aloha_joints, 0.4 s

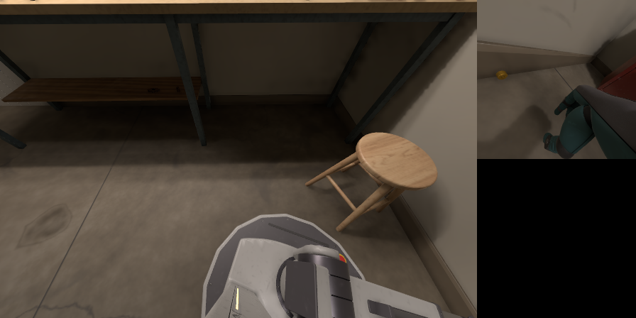R joints 83 66 106 -38 -47 76, 50 -623 80, 4 -2 -100, -72 -70 -1, 20, tips 15 21 122, 15 75 123, 6 36 87, -8 31 78, -18 32 70. Torso joints 24. Base. Camera 21 194 993, 54 20 -82, 34 -94 0
[1.454, 1.144, 0.106, -0.667, -0.815, 1.319, 0.22, 0.015, 0.021, 0.122, 0.015, 0.075, 0.123, 0.006, 0.036, 0.087, -0.008, 0.031, 0.078, -0.018, 0.032, 0.070, 0.024, 0.000, 0.000, 0.000]

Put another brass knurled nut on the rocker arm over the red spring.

[1.443, 1.131, 0.122, -0.698, -0.726, 1.595, 0.22, 0.015, 0.020, 0.122, 0.015, 0.075, 0.123, 0.006, 0.037, 0.087, -0.008, 0.031, 0.077, -0.017, 0.032, 0.071, 0.024, 0.000, 0.000, 0.000]
